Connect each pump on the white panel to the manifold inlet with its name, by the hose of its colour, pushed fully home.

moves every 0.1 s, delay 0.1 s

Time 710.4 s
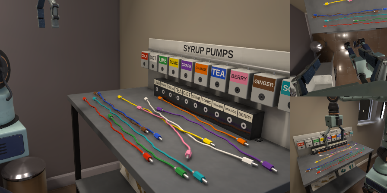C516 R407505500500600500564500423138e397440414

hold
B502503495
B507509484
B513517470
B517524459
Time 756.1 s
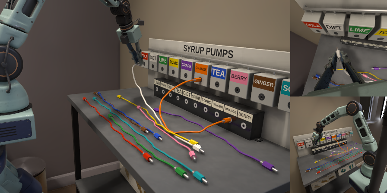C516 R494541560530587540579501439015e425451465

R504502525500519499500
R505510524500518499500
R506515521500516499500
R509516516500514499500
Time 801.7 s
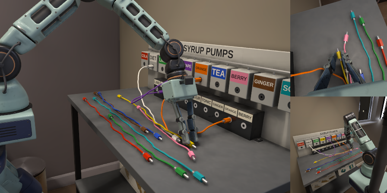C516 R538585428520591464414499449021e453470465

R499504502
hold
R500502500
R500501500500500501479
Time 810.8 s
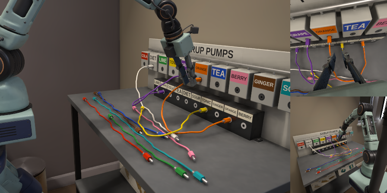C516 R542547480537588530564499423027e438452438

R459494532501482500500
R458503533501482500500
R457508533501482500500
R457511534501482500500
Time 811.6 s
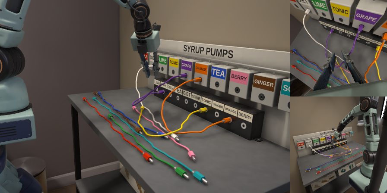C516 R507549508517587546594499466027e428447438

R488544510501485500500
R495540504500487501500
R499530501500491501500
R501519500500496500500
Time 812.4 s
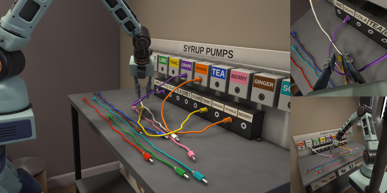C516 R501573513504587550600500492027e445456437

hold
hold
R504504508500499501473
R508509516499499501500
R510516520498498502500
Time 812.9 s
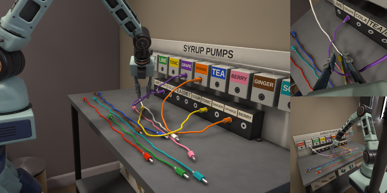C516 R501573514503587550600500493027e446457438

R509520520
R506522512499499501500
R503519505
R501512501
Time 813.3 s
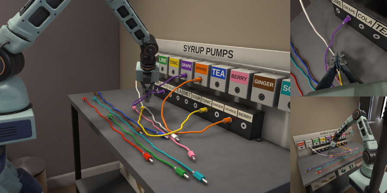C516 R505581522500588548600503495000e454464444

R500506500500500499521
R499503500
hold
R500500500
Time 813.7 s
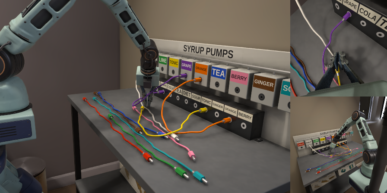C516 R505585522500588548600502495010e456466445

hold
R496500499
R491501499
R489500498
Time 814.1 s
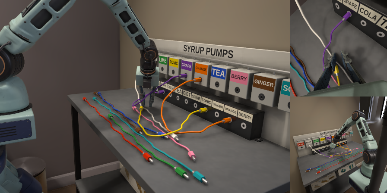C516 R505585522500588548600502495021e456466444

R491500497
R494500493
R497500489
R499500486
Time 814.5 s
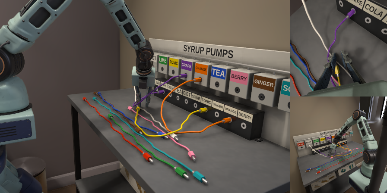C516 R501585520501588548600502495021e454464443

R500500486
R499500486
R499501486
R499501486
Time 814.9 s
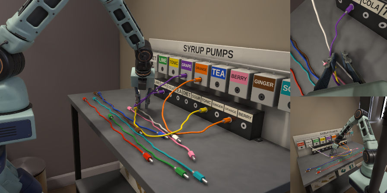C516 R500585515501588548600502495021e453463439

R499501486500500501500
R499501490
hold
hold
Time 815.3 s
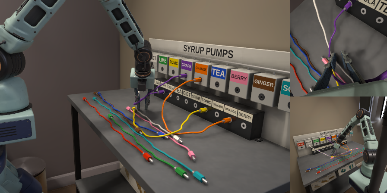C516 R500585510500587549600503495021e453462435

hold
R501502498
R501503498499500500479
hold
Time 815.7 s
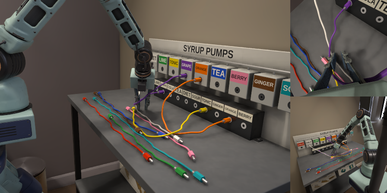C516 R500585510500587548600503495021e453463435

hold
hold
hold
hold
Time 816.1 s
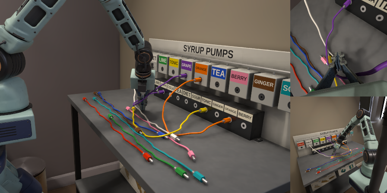C516 R500586509500588548600503495000e453463435

hold
hold
R500500500500500500527
hold
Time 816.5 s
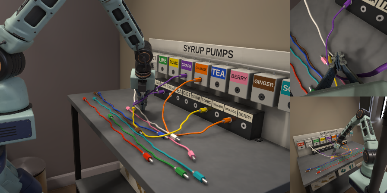C516 R500586509500588548600503495000e453463435

hold
hold
hold
hold
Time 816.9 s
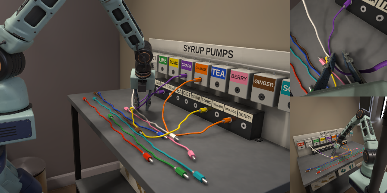C516 R500585509500588548600503495027e453463435

R500496500
R500488500
R500480499
R500475496
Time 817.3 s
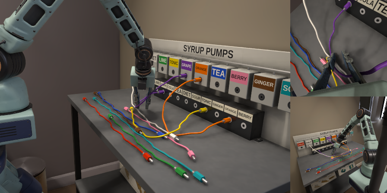C516 R500582509500588548600503495027e452461435

R500476493
R500482491
R499489493
hold
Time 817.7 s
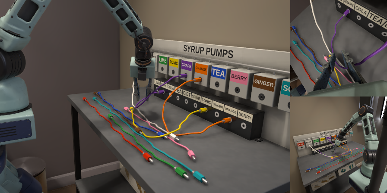C516 R500573506500588548600503495027e445456434

hold
hold
hold
R496501506500498499500
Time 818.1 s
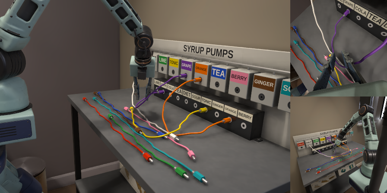C516 R500572506500588548600503495027e444456434

R491503513500497499500
R486506519500496500500
R484507522501495500500
R483508523501495499500
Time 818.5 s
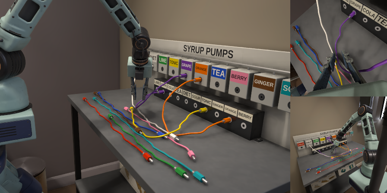C516 R495574512498588548600502500027e445456436

R483510522500495499500
R485514520500495500500
R488517516500496500500
R493517509
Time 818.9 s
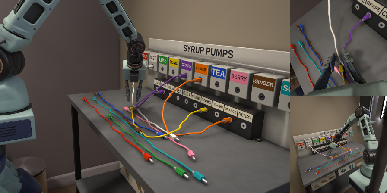C516 R489579522495588548600502507027e448459440

R497514504500499500500
R499511501
R500506499
R500503494
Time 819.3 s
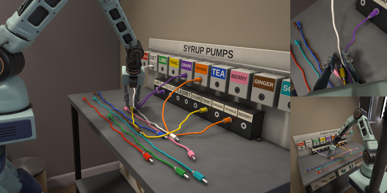C516 R488585523495588548600501509027e452462442

R501504490
R501504485
R501504484
R500503484
